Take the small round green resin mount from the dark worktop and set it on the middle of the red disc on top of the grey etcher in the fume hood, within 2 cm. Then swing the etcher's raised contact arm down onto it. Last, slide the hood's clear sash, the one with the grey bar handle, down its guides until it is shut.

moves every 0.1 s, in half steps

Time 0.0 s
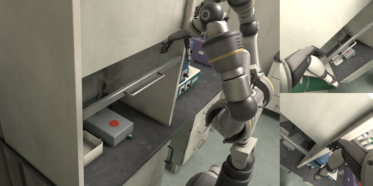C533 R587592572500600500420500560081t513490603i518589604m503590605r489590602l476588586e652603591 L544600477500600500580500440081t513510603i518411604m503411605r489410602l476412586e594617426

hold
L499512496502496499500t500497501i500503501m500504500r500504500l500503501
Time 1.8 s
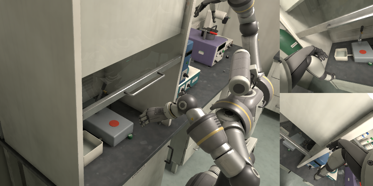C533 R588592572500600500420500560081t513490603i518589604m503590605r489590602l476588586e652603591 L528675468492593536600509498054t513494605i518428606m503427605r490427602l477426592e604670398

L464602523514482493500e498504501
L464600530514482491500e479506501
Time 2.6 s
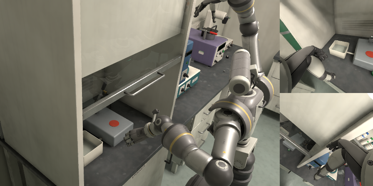C533 R588592572500600500420500560081t513490603i518589604m503590605r489590602l476588586e652603591 L514716488492587548596494527054t513494605i518428606m503427605r490427602l477426592e584672403

L480576570503476490500
L483574578499474492500
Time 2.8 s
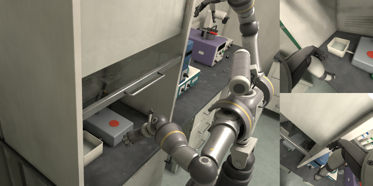C533 R587592572500600500420500560081t513490603i518589604m503590605r489590602l476588586e652603591 L512724496491587548593490535054t513494605i518428606m503427605r490427602l477426592e572674408

L487572583497474491500
L492566587495472491500
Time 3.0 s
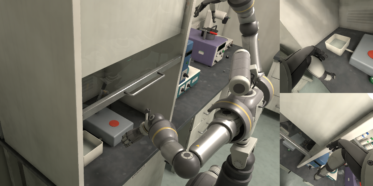C533 R587592572500600500420500560081t513490603i518589604m503590605r489590602l476588586e652603591 L511732505490589545589487544054t513494605i518428606m503427605r490427602l477426592e560678417

L498562592493472492500
L504558596491472493500e409544621
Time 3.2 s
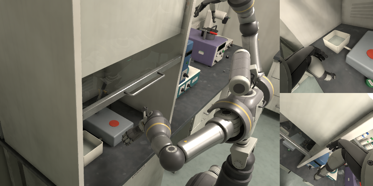C533 R587592572500600500420500560081t513490603i518589604m503590605r489590602l476588586e652603591 L511739515488590542583486554054t513494605i518428606m503427605r490427602l477426592e549683428

L506556597489470493500e420542634
L509552599488470496500
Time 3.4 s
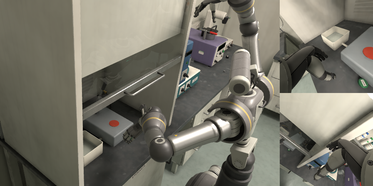C533 R588592572500600500420500560081t513490603i518589604m503590605r489590602l476588586e652603591 L512745525485592536576487564054t513494605i518428606m503427605r490427602l477426592e540688443

L512552602486470496500
L515548598484472497500
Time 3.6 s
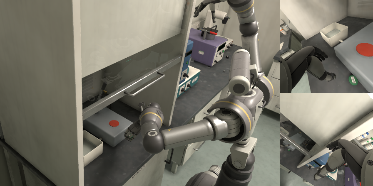C533 R587592572500600500420500560081t513490603i518589604m503590605r489590602l476588586e652603591 L513750536483594529568490573054t513494605i518428606m503427605r490427602l477426592e534693459

L517544591483474500500
L515538573485478501500e498528617
